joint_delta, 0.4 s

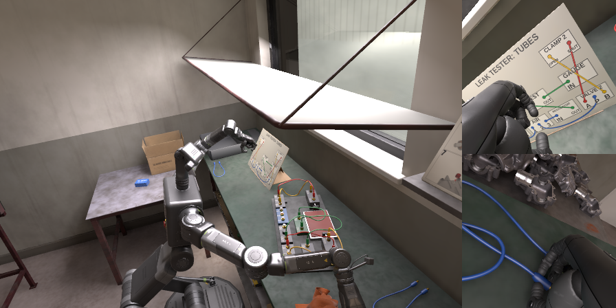R joints 87 55 -70 43 41 -86 93, 561 -682 -5, 10 -3 -99, -24 -97 1, 3, tips 17 33 106, 18 58 108, 6 43 74, -10 40 66, -22 39 60. L joints 115 63 -68 103 75 -99 43, 512 347 241, -1 5 -100, -99 -16 0, 13, tips 17 -27 106, 17 -67 108, 6 -43 74, -10 -40 66, -21 -39 60. Torso joints 174. Base. Camera 65 -1258 1025, 18 89 -42, 96 -26 -13

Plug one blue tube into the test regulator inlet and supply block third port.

R498498500496502501499497t503521488i504482487m500500497r500500497l501500496 L501499500499500499500500t500501500i500500500m500500500r500500500l500500500 B500500500
